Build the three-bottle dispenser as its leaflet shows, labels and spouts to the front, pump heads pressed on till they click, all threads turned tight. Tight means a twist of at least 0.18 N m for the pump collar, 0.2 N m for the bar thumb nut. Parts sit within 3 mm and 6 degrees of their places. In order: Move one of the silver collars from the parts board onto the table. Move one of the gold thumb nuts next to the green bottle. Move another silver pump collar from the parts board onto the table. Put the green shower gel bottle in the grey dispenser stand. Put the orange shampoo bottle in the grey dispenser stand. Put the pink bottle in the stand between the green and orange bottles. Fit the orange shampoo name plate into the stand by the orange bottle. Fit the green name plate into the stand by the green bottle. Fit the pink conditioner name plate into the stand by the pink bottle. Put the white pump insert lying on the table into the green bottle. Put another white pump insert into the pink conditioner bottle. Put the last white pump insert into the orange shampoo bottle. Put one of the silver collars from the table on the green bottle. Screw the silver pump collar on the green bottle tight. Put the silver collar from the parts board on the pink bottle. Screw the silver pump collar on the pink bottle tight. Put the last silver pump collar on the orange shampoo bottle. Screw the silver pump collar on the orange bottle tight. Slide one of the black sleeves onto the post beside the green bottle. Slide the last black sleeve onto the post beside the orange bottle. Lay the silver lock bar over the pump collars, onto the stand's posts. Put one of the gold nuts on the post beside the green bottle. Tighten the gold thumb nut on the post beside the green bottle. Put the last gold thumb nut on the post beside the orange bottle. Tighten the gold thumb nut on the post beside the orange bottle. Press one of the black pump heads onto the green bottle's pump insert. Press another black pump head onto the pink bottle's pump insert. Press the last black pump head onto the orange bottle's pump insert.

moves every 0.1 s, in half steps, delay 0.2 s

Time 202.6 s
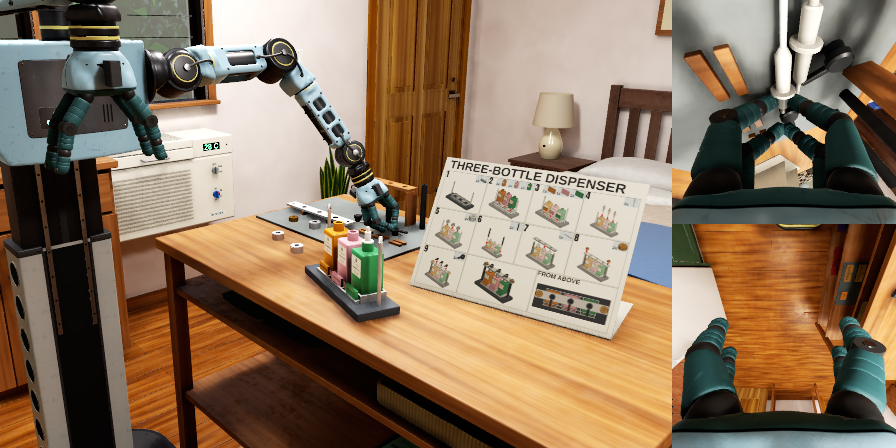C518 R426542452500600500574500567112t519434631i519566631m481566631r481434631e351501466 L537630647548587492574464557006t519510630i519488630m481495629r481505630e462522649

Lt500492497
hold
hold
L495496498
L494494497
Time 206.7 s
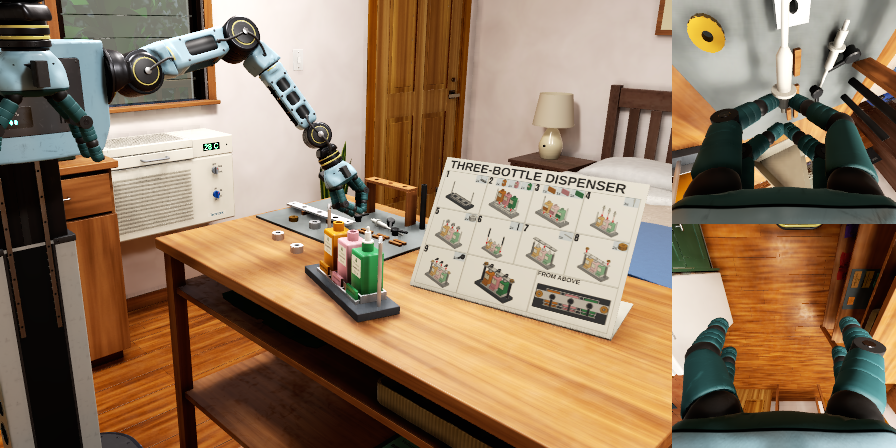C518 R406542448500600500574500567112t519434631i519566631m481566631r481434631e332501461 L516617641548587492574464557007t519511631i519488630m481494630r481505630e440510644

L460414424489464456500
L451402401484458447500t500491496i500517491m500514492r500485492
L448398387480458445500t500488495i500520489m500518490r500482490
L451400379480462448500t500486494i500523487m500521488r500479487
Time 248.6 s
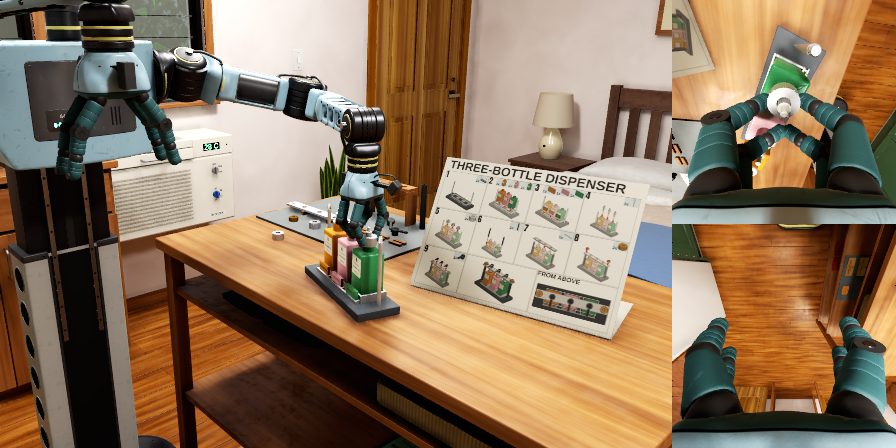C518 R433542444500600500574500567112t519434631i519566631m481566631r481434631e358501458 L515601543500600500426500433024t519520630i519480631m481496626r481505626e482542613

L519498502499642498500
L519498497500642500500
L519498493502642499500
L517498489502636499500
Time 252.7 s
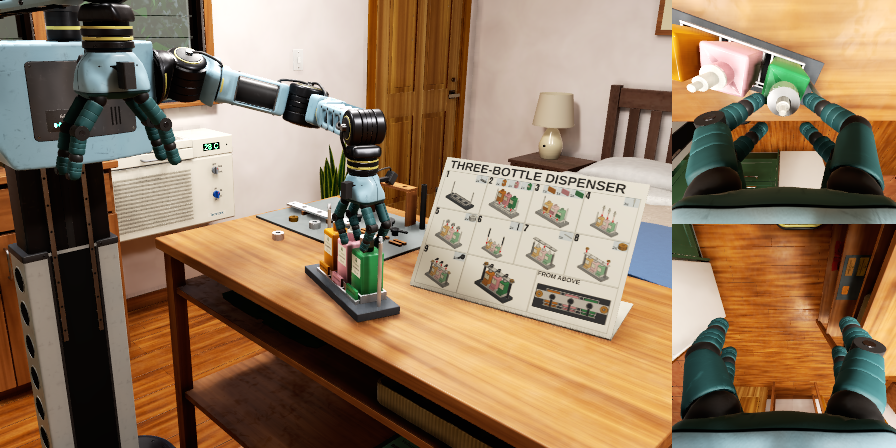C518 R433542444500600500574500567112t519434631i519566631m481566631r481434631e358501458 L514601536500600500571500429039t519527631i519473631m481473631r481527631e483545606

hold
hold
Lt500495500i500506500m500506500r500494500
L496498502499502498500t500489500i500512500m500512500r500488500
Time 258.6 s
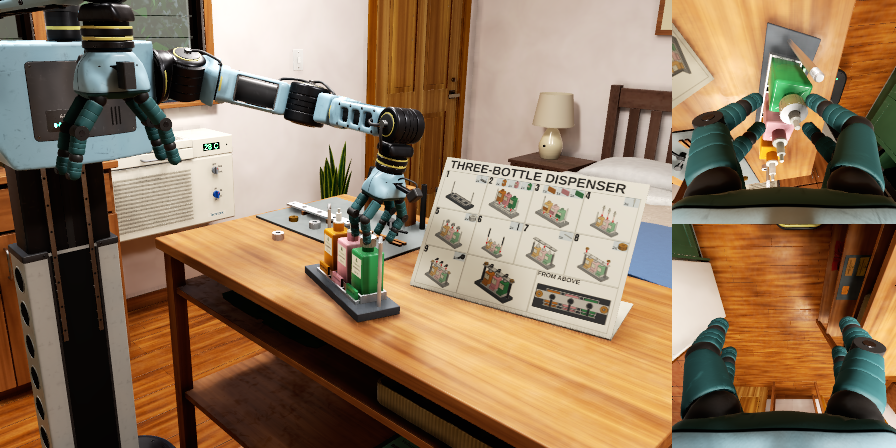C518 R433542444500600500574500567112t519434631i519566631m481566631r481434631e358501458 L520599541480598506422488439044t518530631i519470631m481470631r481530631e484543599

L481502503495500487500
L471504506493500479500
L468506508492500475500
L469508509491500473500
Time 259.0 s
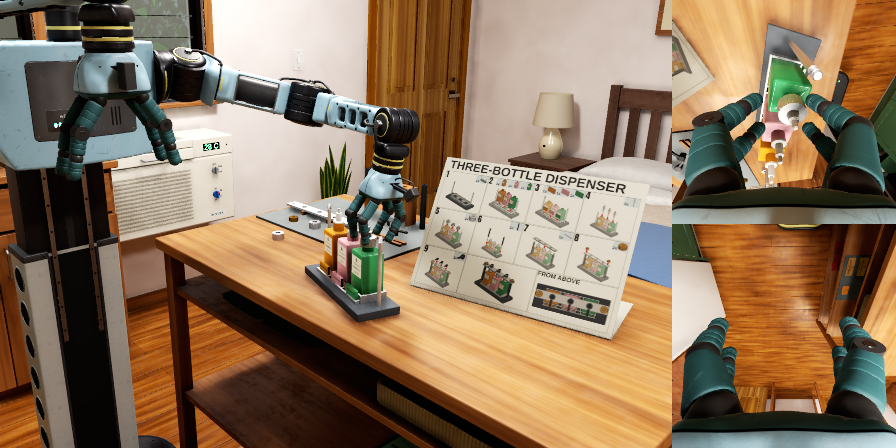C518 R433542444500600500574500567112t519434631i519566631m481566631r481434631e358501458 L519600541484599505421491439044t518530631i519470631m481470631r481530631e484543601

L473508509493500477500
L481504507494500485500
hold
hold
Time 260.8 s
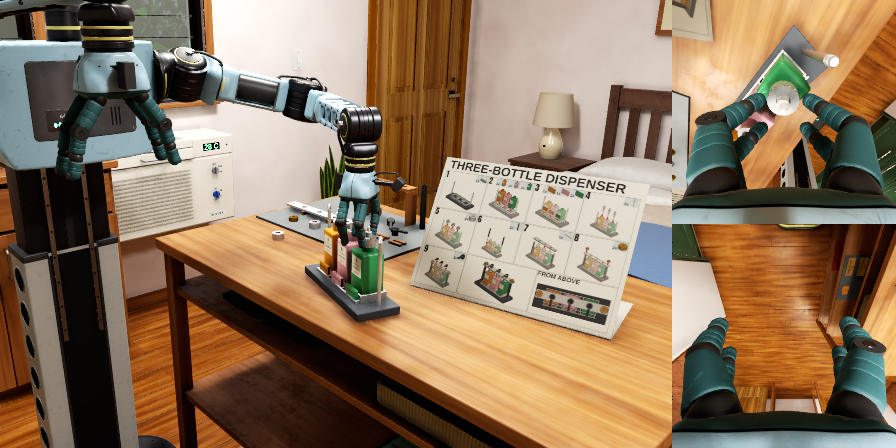C518 R433542444500600500574500567112t519434631i519566631m481566631r481434631e358501458 L513601541500600500468500405038t518527631i519473631m481473631r481527631e482543612

L502498481499368498500
L506500481499368498500
L507502483499376498500
L505504488500410500500
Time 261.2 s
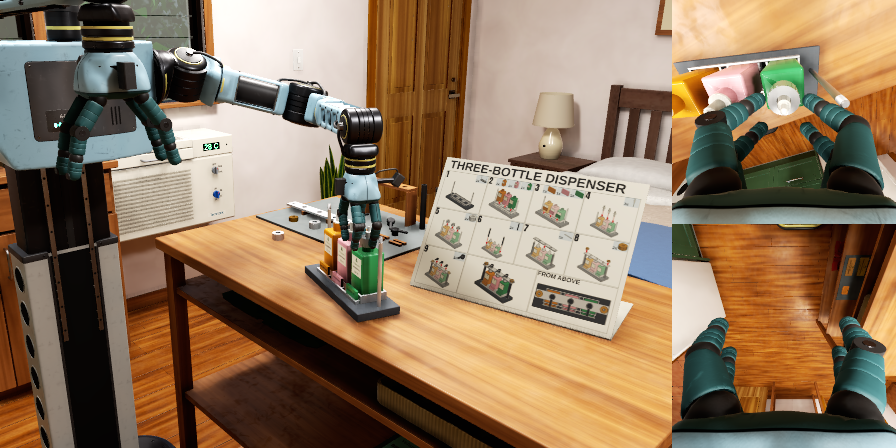C518 R433542444500600500574500567112t519434631i519566631m481566631r481434631e358501458 L513601538500600500539500408038t518527631i519473631m481473631r481527631e483544609

L502502495500448500500
hold
hold
hold
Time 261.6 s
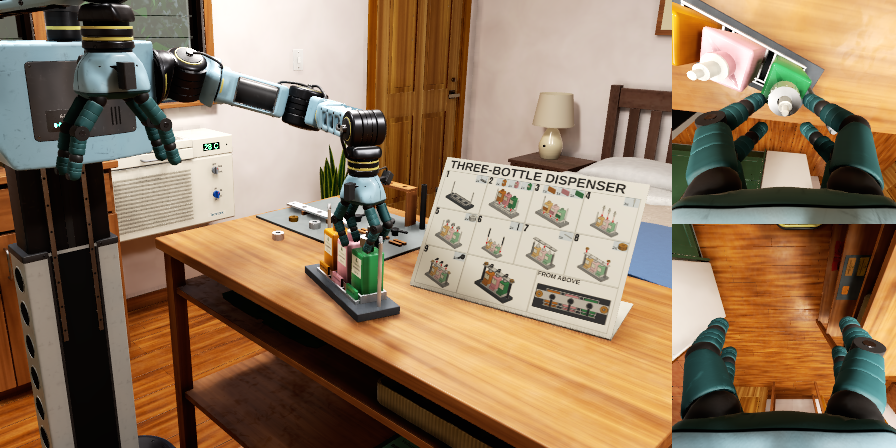C518 R433542444500600500574500567112t519434631i519566631m481566631r481434631e358501458 L514601536500600500577500436038t518527631i519473631m481473631r481527631e483546606

hold
L497498499500502500500t500494500i500507500m500506500r500493500
L496498500500504500500t500495499i500505499m500505499r500495499
L496498500500508500500t500487496i500520494m500520494r500480494
L495498503500516500500t500495500i500506500m500505500r500494500
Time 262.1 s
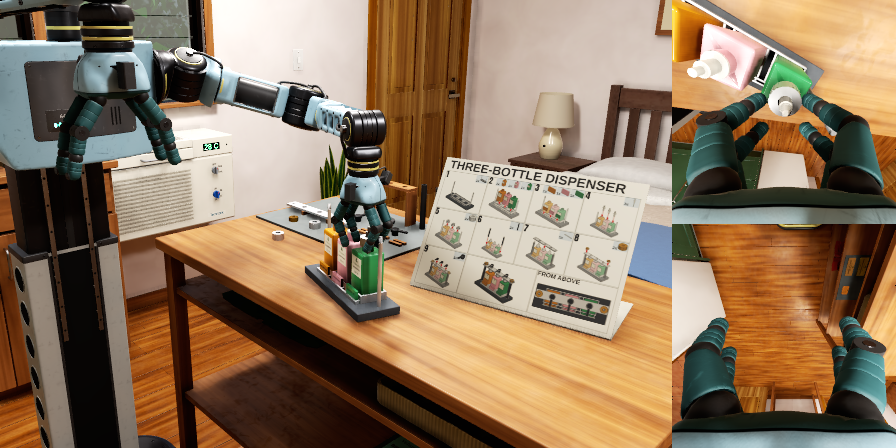C518 R433542444500600500574500567112t519434631i519566631m481566631r481434631e358501458 L514601536500600500578500437033t518524631i519476631m481475631r481524631e483546606

L492498506500544500500t500501501i500499500m500503501r500497501
L489498510499576498500m500499502r500501502
L488498515500600500500t500488496i500519493m500514494r500485494
L490498519500612500500t500476489i500536482m500531482r500469482
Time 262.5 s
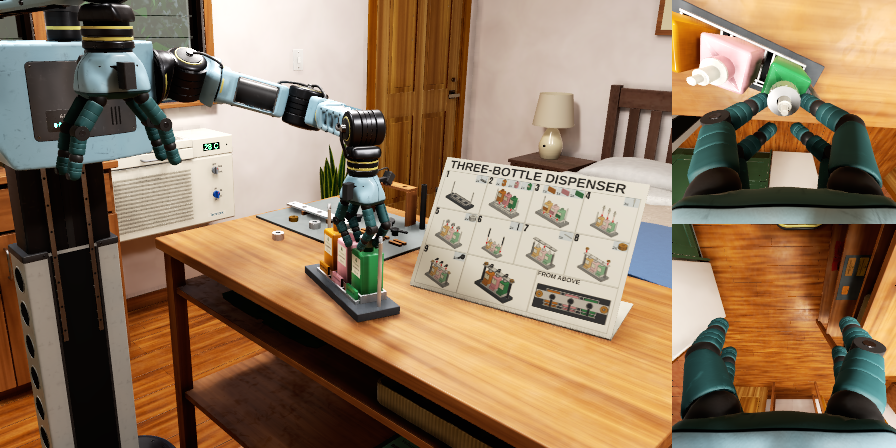C518 R433542444500600500574500567112t519434631i519566631m481566631r481434631e358501458 L514601536500600500568500427029t518523631i519477631m481483630r481516631e483546606

L492498520500618500500t500470484i500544472m500537473r500463472
L494498519500620500500i500542473m500528479r500472479
L498498519500620500500t500472486i500543472m500529480r500472479
L503498519500620500500t500485493i500525483r500471480
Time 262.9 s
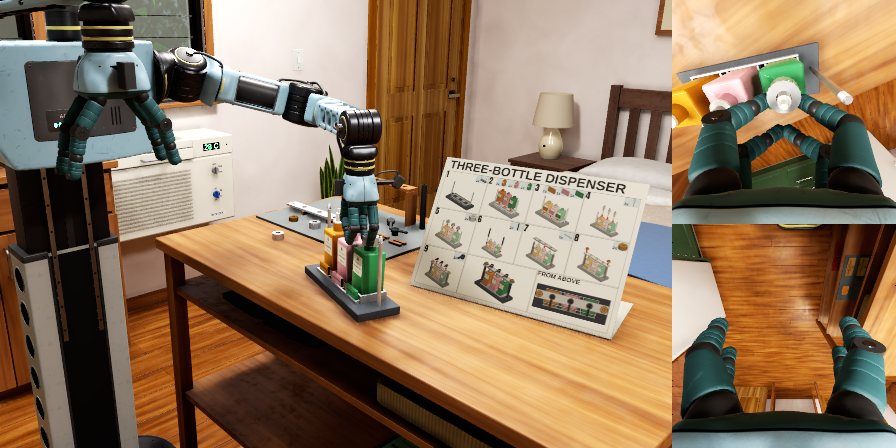C518 R433542444500600500574500567112t519434631i519566631m481566631r481434631e358501458 L513602539500600500514500401016t518516629i519484630m481495626r481504626e483545609

L507500519500620500500t500487495i500521487m500526483r500474483
L509500518500620500500t500508506i500488507m500490505r500510505
L512500514500616500500t500504504i500498503m500501501r500500501
L510500511500584500500t500507504i500489505m500491504r500509504
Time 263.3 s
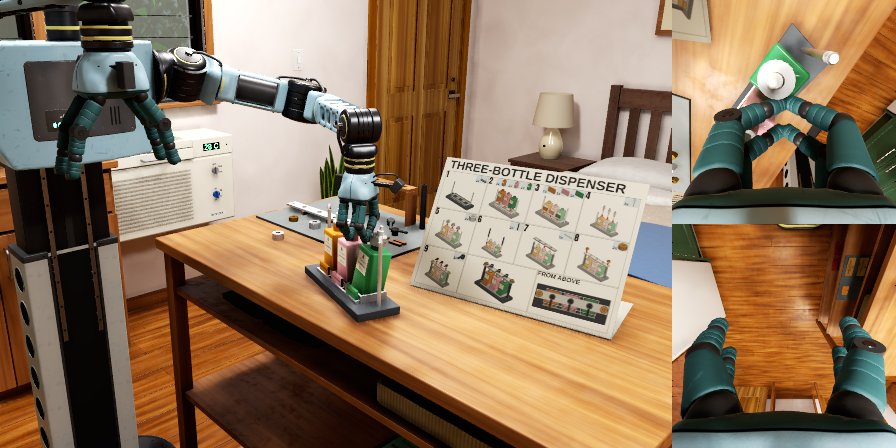C518 R432542444500600500574500567112t519434631i519566631m481566631r481434631e358501458 L513601542500600500450500413000t518507626i519497625m481495627r481505627e482543612

L507500505500548500500i500489504r500507502
Li500486505
Li500486505
Li500487504
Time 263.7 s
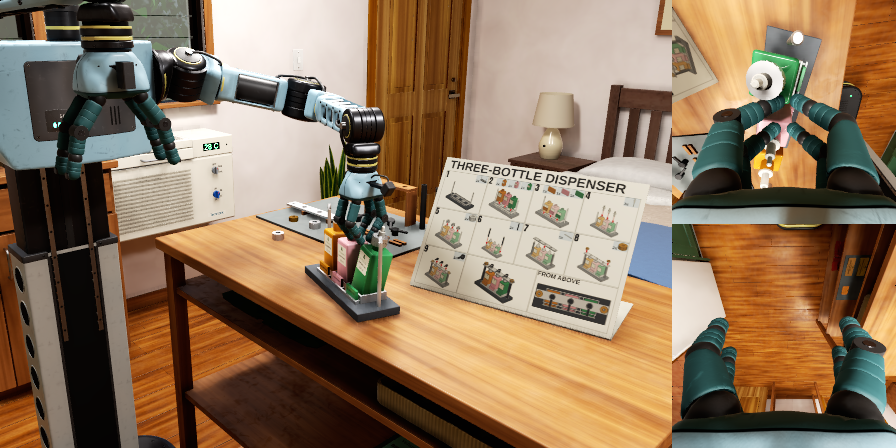C518 R432542444500600500574500567112t519434631i519566631m481566631r481434631e358501458 L514601544500600500418500443006t518514631i519492628m481488631r481512631e482542613

Li500489503
L498500501500500500500
Li500493502
hold
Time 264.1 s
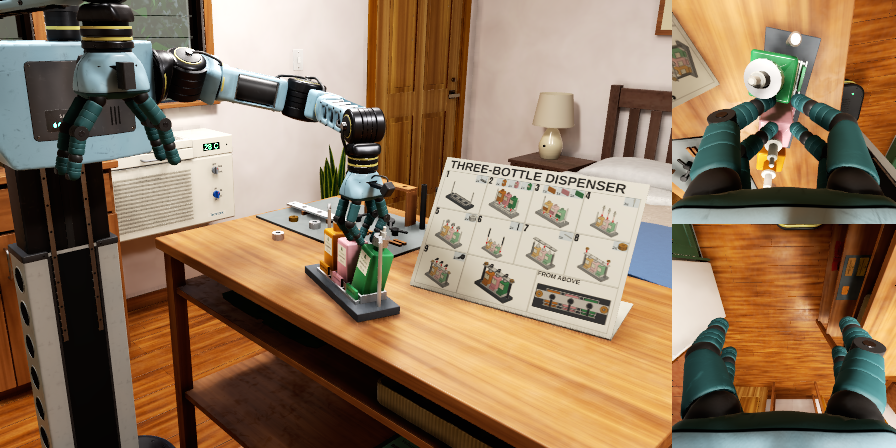C518 R433542444500600500574500567112t519434631i519566631m481566631r481434631e358501458 L515601543500600500417500445015t518515631i519483632m481486631r481515631e482542613

Li500497501
Li500499500
Li500501500
Lt500508500i500494499m500492500r500508500
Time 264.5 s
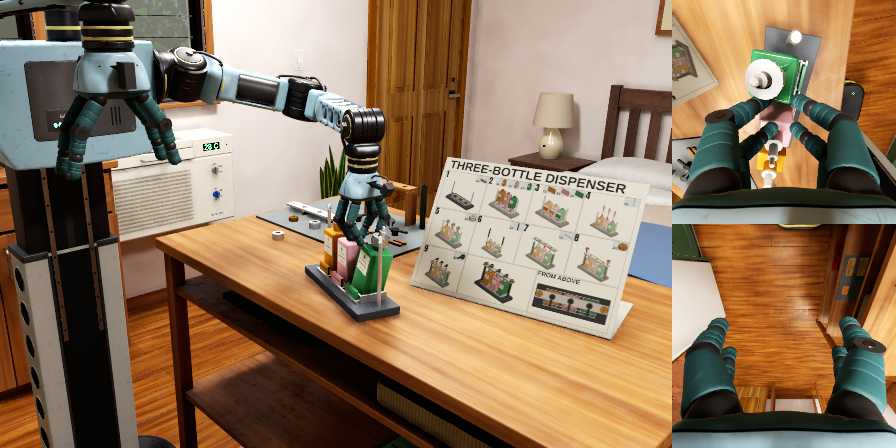C518 R433542444500600500574500567112t519434631i519566631m481566631r481434631e358501458 L514602544500600500417500445019t518515631i519480633m481486631r481515631e482542613

Lt500516500i500483498m500484500r500516500
Li500481498m500485500
Li500486498
Li500499500
Li500505500
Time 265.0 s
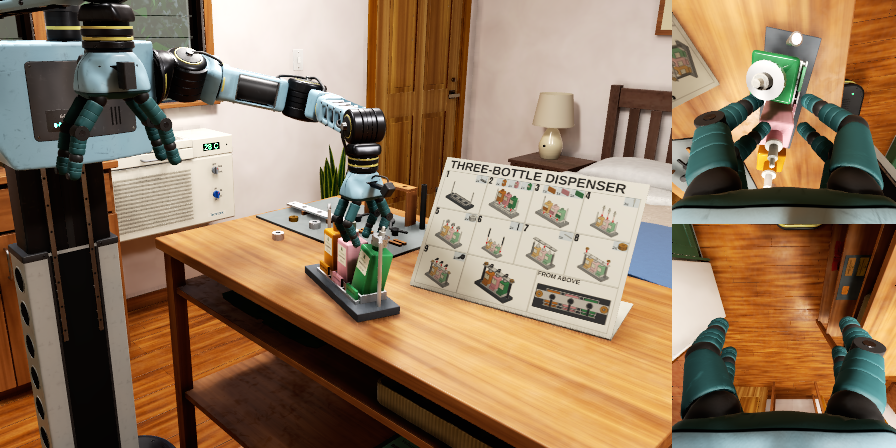C518 R433542444500600500574500567112t519434631i519566631m481566631r481434631e358501458 L515602544500600500417500445043t518528631i519468631m481474631r481526631e482542613

hold
Li500504500
hold
hold
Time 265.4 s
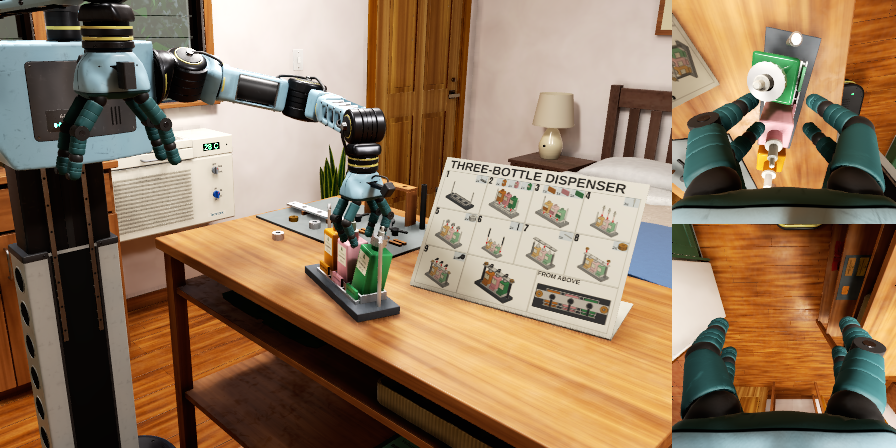C518 R433542444500600500574500567112t519434631i519566631m481566631r481434631e358501458 L515602544500600500417500445047t518531631i519467631m481470631r481530631e482542613

Lm500501500
Lt500493499i500511498m500512498r500489498
Lt500497500i500504500m500503500r500497500
Lt500490498i500515497m500515496r500485497
L497494499t500501501i500498501m500497501r500502501
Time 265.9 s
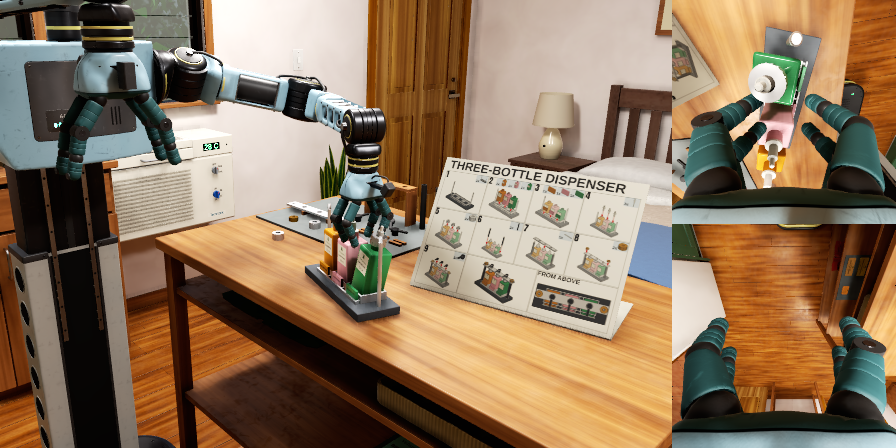C518 R433542444500600500574500567112t519434631i519566631m481566631r481434631e358501458 L515602544500600500417500445038t518527631i519473630m481474631r481526630e482542613

L497480499
L497462499i500494501
L496440500
L496430500500490500500i500499500
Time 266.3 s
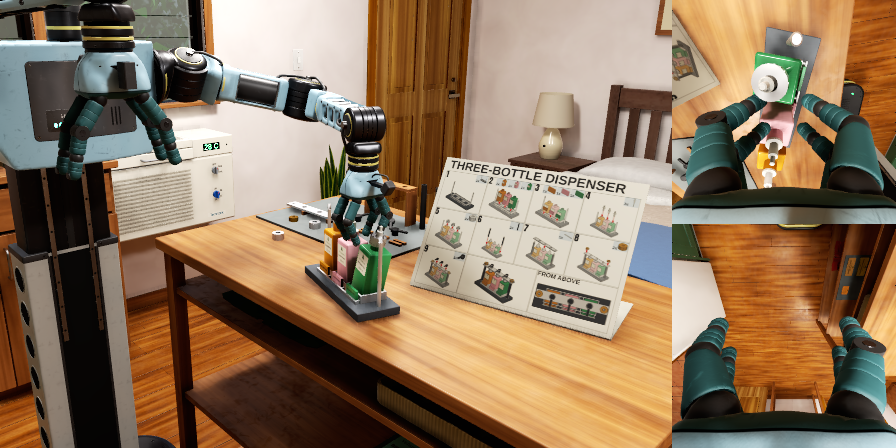C518 R433542444500600500574500567112t519434631i519566631m481566631r481434631e358501458 L515600544500600500417500445036t518526631i519474631m481475631r481525631e482542613

L495430496500460500500
L494440492500426500500
L492456484500398500500
L490470480500384500500
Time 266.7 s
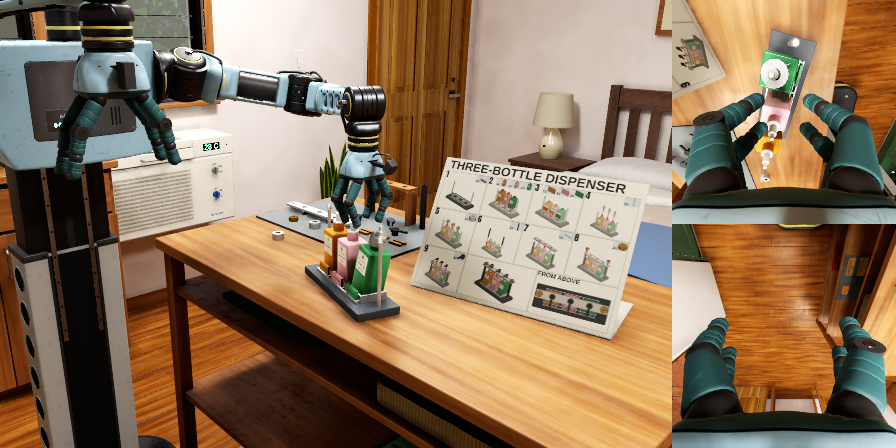C518 R433542444500600500574500567112t519434631i519566631m481566631r481434631e358501458 L514590543500600500423500436039t518527631i519472631m481473631r481527631e483540614

L489492479500380500500
L490510480500384500500
L490520485500402500500
L493520490500426500500
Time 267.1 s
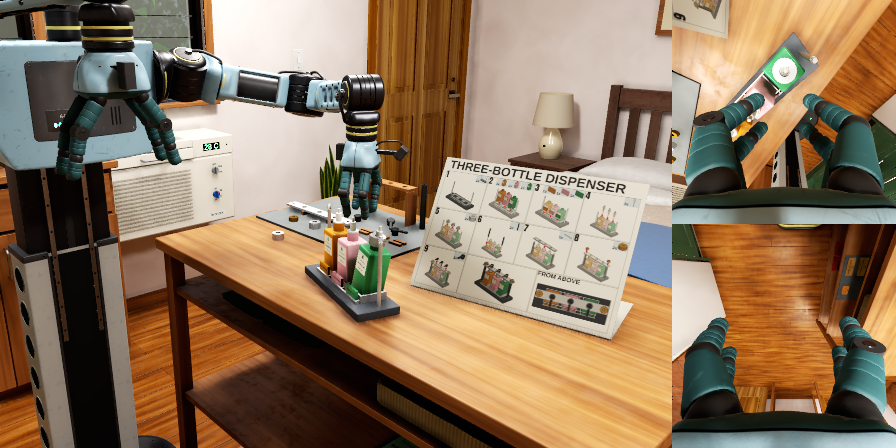C518 R433542444500600500574500567112t519434631i519566631m481566631r481434631e358501458 L513586540500600500475500403039t518527631i519472631m481473631r481527631e483540611

L494514497500454500500
hold
hold
hold
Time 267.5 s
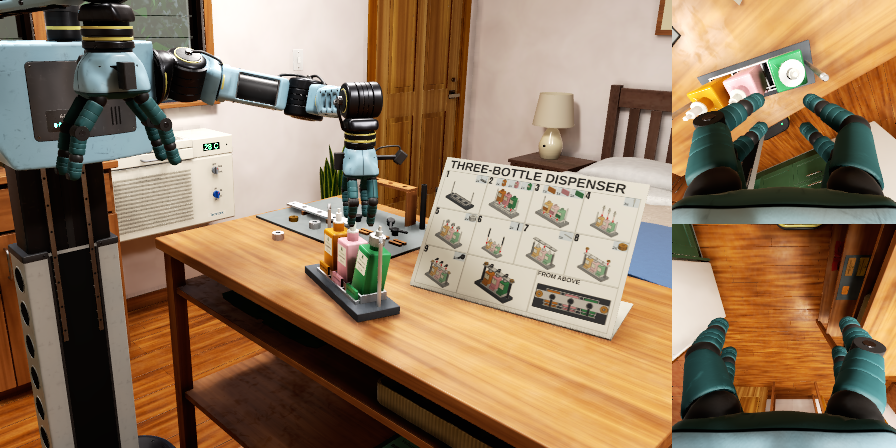C518 R433542444500600500574500567112t519434631i519566631m481566631r481434631e358501458 L513589539500600500515500401039t518527631i519472631m481473631r481527631e483541609

hold
L498498501500506500500r500501500
L505498502502528504500t500503500i500498500m500497500r500503500
L513498503503554510500
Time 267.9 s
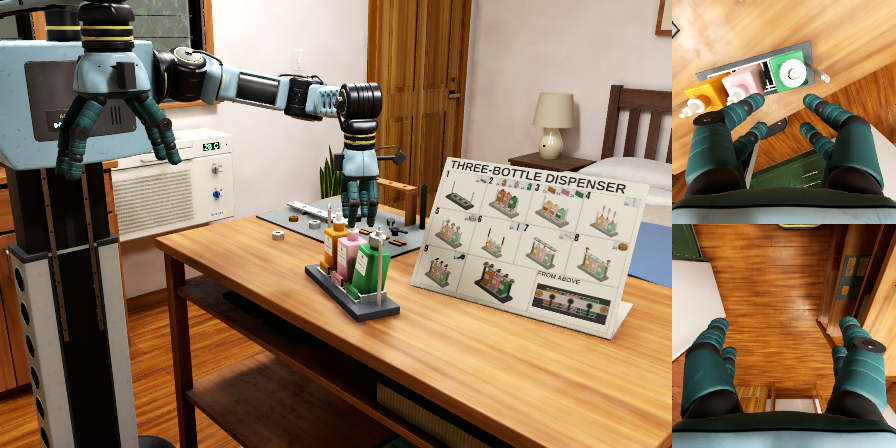C518 R433542444500600500574500567112t519434631i519566631m481566631r481434631e358501458 L513589539500600500517500401039t518527631i519472631m481473631r481527631e483542610

L522498504503584514500
L528498506501604520500
L531500507498616522500
L531500507496618522500
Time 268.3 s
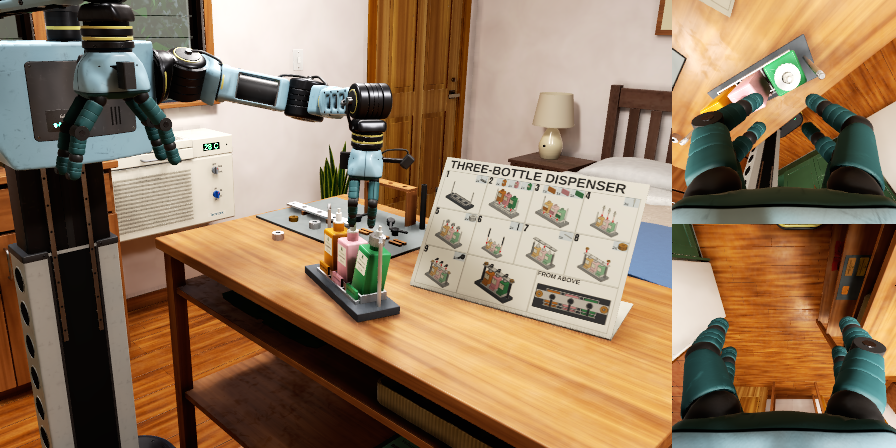C518 R433542444500600500574500567112t519434631i519566631m481566631r481434631e358501458 L515589539495600502486501401043t518530631i519471631m481470631r481529631e484542607

L524510508495604521500
L517522507495582516500
L504538507497552511500
L494548505
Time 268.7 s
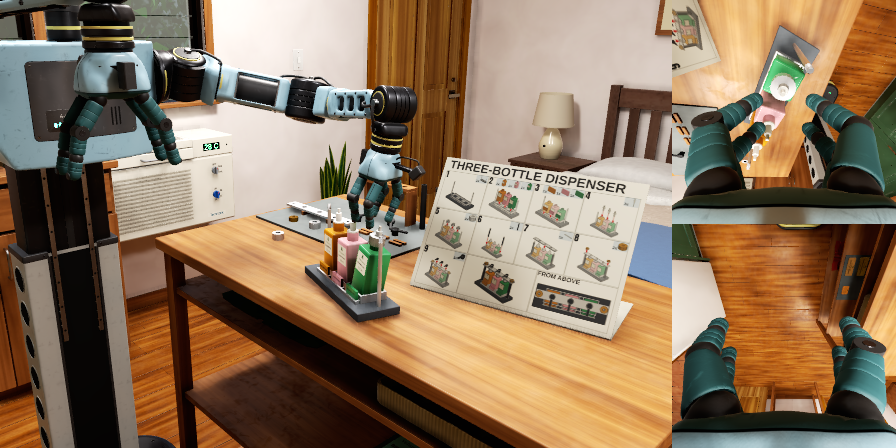C518 R433542444500600500574500567112t519434631i519566631m481566631r481434631e358501458 L520590540484599507432494427044t518530631i519470631m481470631r481529631e485541601

L491544505
L491534505
hold
hold
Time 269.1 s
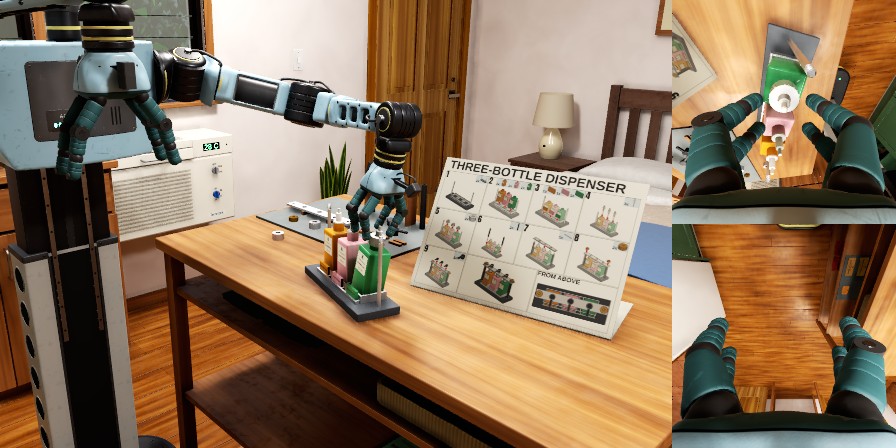C518 R433542444500600500574500567112t519434631i519566631m481566631r481434631e358501458 L520597541482598508421491440044t518530631i519470631m481470631r481529631e484543599

hold
hold
hold
Lt500488500i500512500m500513500r500488500
Lt500487500
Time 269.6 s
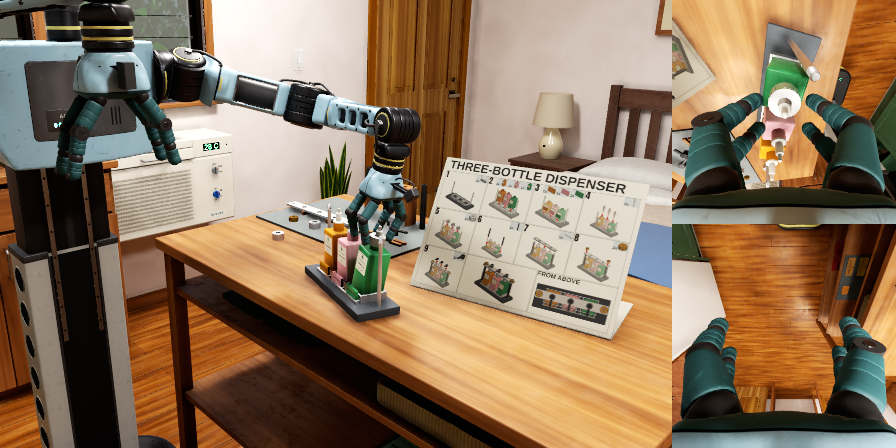C518 R433542444500600500574500567112t519434631i519566631m481566631r481434631e358501458 L520599541482598508421491440044t518530631i519470631m481470631r481529631e484544599

Lt500487500i500512500m500513500r500488500
Lt500498499i500503499m500504499r500497499
Lt500492496i500514495m500511495r500489496
Lt500485493i500525489m500520490r500480491
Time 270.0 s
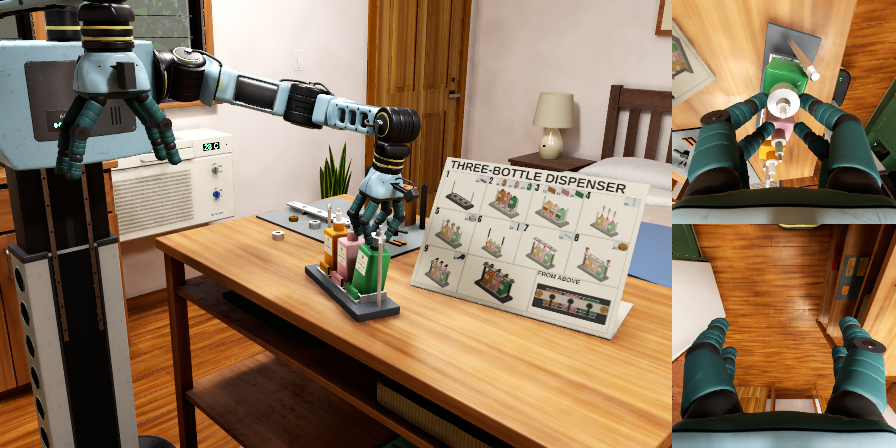C518 R433542444500600500574500567112t519434631i519566631m481566631r481434631e358501458 L520599541482598508421491440028t518521632i519477632m481482632r481518631e484544599

Lt500481492i500529487m500522488r500477489
Lt500480492i500531486m500518490r500482490
L496498500t501480492m500513493r500487493
hold
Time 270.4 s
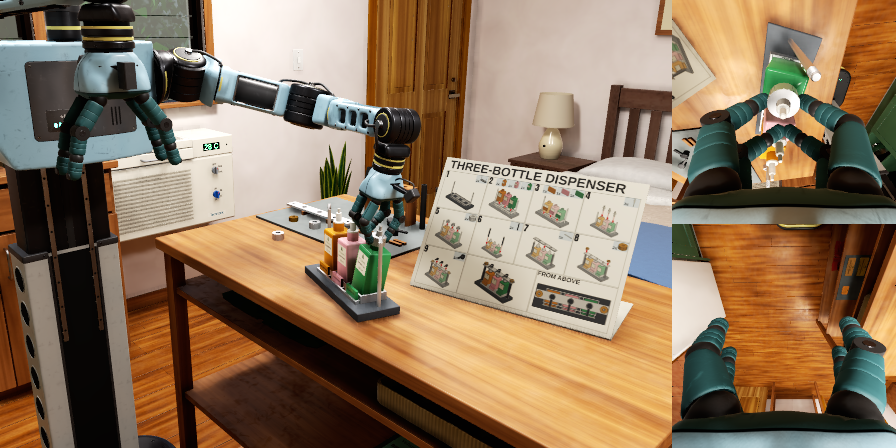C518 R433542444500600500574500567112t519434631i519566631m481566631r481434631e358501458 L520599541482598508421491440025t518520630i519479631m481495626r481506626e484544599

hold
L496498500499500498500
L492498502497500495500
L488498504495500491500
